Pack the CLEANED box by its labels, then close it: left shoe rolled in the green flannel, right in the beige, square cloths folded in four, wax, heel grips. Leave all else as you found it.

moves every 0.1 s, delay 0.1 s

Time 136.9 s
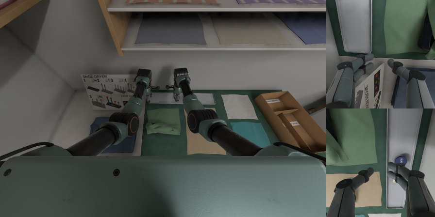C560 R526669372500600500500500600030t500476645i512523647m488523647e541600294 L474669370500600500500500400030t500524645i512477647m488477646e461603291 E500560

R499513491 L502513493
R498517489 L502517491
R498519488 L503519490
R499521488 L502521490
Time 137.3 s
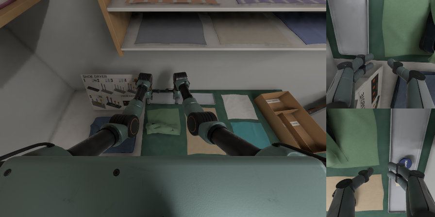C560 R525676369500600500500500600030t500476645i512523647m488523647e541602292 L475676367500600500500500400030t500524645i512477647m488477646e461604290 E500560

R499522489 L502522490
R500521491 L501522490
R500521491 L501521490
R500518493 L501518491
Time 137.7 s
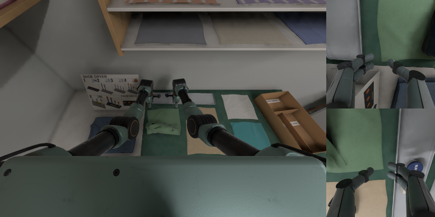C560 R525685365500600500500500600030t500476645i512523647m488523647e541604290 L476685364500600500500500400030t500524645i512477647m488477646e461605288 E500560

R500516493 L500516491
R501511495 L500512493
R501508496 L500508495
hold
